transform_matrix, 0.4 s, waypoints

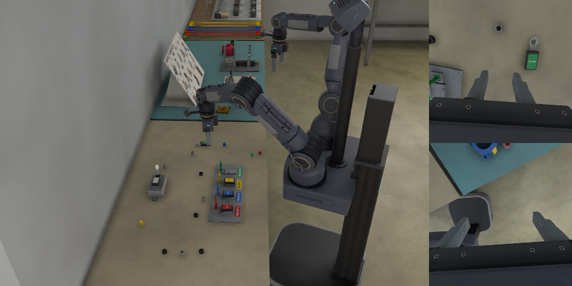R 377 -389 246, 0 0 -100, 0 -100 0, 110. L 520 127 79, 0 0 -100, 47 -88 0, 42. Base. Camera -231 1576 1177, 37 -74 -57, -90 -43 -3
right matrix: 1.000 -0.002 -0.001 0.377 -0.002 -1.000 -0.001 -0.389 -0.001 0.001 -1.000 0.246; gripper: 0.110
left matrix: 0.882 0.472 -0.004 0.520 0.472 -0.882 0.000 0.127 -0.004 -0.002 -1.000 0.079; gripper: 0.042
base: 0.000 0.000 0.000

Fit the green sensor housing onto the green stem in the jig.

right matrix: 1.000 -0.002 -0.001 0.377 -0.002 -1.000 -0.001 -0.390 -0.001 0.001 -1.000 0.246
left matrix: 0.858 0.513 -0.001 0.571 0.513 -0.858 -0.002 0.076 -0.002 0.001 -1.000 0.051
